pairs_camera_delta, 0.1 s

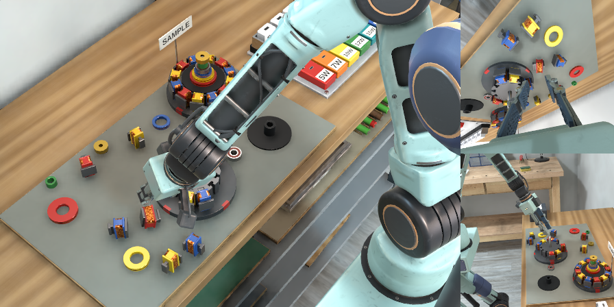R -127 70 1237, -30 27 91, -88 29 -38, 42. Base. Camera 1106, 0 -64 -77

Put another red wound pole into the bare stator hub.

position x=-3 y=+17 z=+2 rotation rx=+7.8 ry=-0.6 rz=+8.7 | base forward=+0 left=+0 turn_left=+0.0
